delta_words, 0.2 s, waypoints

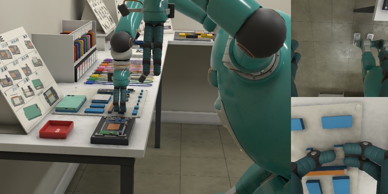R -72 479 1576, 1 100 0, -8 0 -100, 10, tips 0 -14 129, 12 13 130, -12 13 130. L 24 213 1088, 0 100 0, 9 0 100, 126, tips 0 75 145, 12 -74 147, -12 -74 147. Base. Camera 1251, 1 26 96, 100 -2 0

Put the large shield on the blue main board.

R up 7 near 3 close 10t500503498i500498499m500496499 L right 0 B500500500
